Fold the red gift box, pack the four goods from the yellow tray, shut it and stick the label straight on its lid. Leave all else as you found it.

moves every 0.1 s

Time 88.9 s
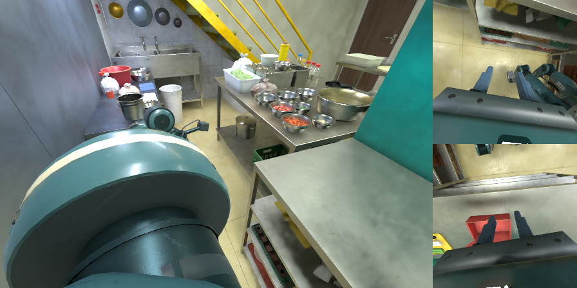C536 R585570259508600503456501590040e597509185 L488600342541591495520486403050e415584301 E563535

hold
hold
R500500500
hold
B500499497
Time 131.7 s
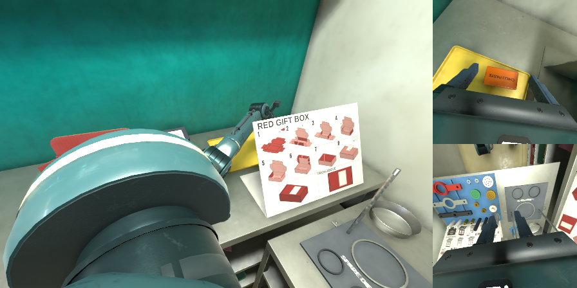C536 R585570259508600504456500590040e597509185 L571614422559574533549500413108e497585343 E563535

hold
hold
hold
L500501500
hold
hold
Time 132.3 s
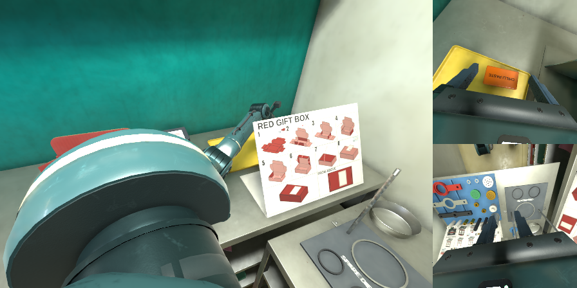C536 R585570259508600504456500590040e597509185 L572615422558574533549500413108e497585343 E563535

L499508500
L497518501500501500500
L497523501
L498519500
L500516499
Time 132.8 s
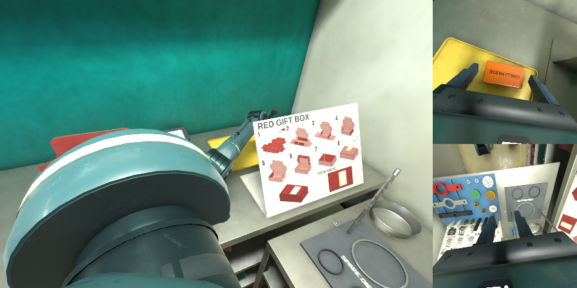C536 R585570259508600504456500590040e597509185 L571623422559574532548500412108e497586342 E563535

L500516500
L500512500
hold
hold
L500499500500500500487
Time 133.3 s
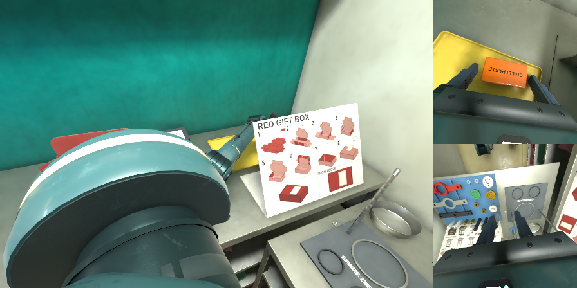C536 R585570259508600504456500590040e597509185 L571627422559574532548500412108e498587341 E563535

hold
hold
hold
L500500500500500500488
hold
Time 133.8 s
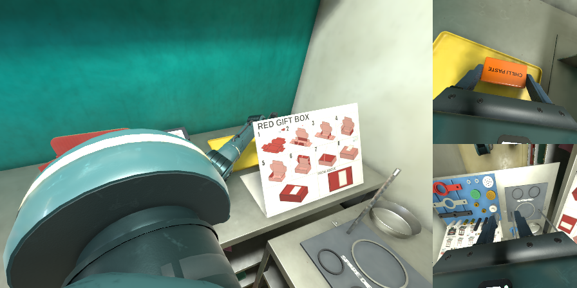C536 R585570259508600504456500590040e597509185 L571627422559574532548500412089e498587341 E563535

hold
hold
L500500500500500500493
L500500500500500500504
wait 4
L500490500
L499479500
L497465497500501500500
L493457492499502501500e487496506
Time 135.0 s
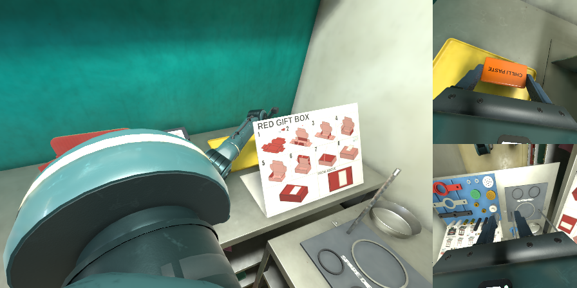C536 R585570259508600504456500590040e597509185 L570619422559574532548500412089e496586342 E563535

L488456485499504502500e482498506
L484458479498505502500e480499505
L482460476498506502500
L482459476498507503500
L486459477498508503500
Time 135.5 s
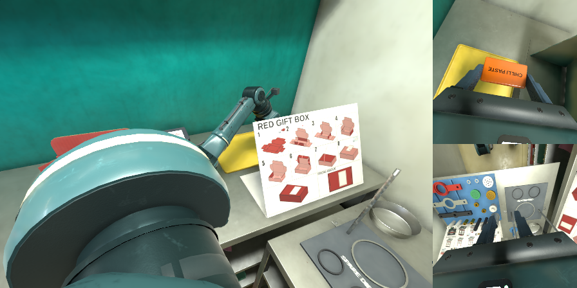C536 R585570259508600504456500590040e598509185 L562596411558577525540500408089e487585345 E563535

L491457478497508503500
L500455481497509504500
L508453484497510505500
L514452486497511505500
L515456488497510504500
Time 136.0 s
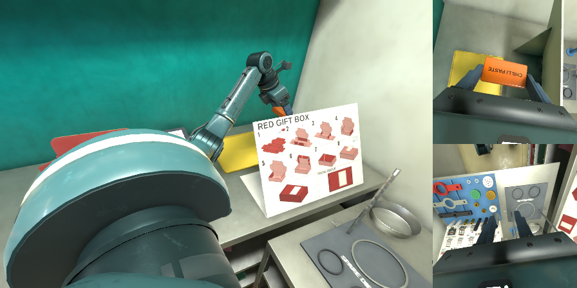C536 R585570259508600504456500590040e597509185 L563573402555583512524498403089e493573351 E563535

L510472493498506502500
hold
hold
hold
Le496498502
